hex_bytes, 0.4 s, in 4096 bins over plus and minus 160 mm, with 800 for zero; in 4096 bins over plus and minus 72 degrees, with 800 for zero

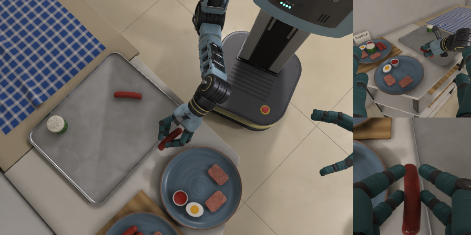R -22 1014 167, -60 61 -52, -66 0 75, 14, tips 19 -15 131, 19 15 131, -19 17 132, -19 -17 132. L 337 767 118, -97 25 -6, -4 5 100, 112, tips 19 66 131, 19 -66 131, -19 -66 131, -19 66 131. Base. Camera 1104, 0 97 22, 100 0 0

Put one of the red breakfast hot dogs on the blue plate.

7F23E1912800800800E018008008008008008008007F37FA8008127EC7FD7FB7FF800800800000800800800800800800800800800800800800800800800
